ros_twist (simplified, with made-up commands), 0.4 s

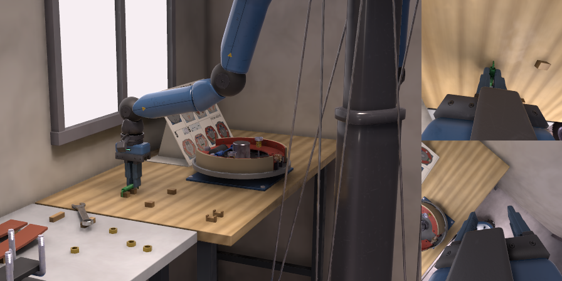R 427 -370 1092, 42 0 -91, 0 -100 0, 69. L 365 487 811, 0 0 -100, -77 -64 0, 13. Base. Camera -1552 1109 1412, 89 -40 -23, -42 -91 0

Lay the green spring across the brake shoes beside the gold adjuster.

right_twist: {linear: {x: 0.000, y: 0.000, z: 0.000}, angular: {x: 0.00, y: 0.00, z: 0.00}}
right_gripper: {position: 0.069}
left_twist: {linear: {x: 0.000, y: 0.000, z: 0.049}, angular: {x: 0.00, y: 0.00, z: 0.00}}
left_gripper: {position: 0.000}
cmd_vel: {linear: {x: 0.000, y: 0.000}, angular: {z: 0.000}}
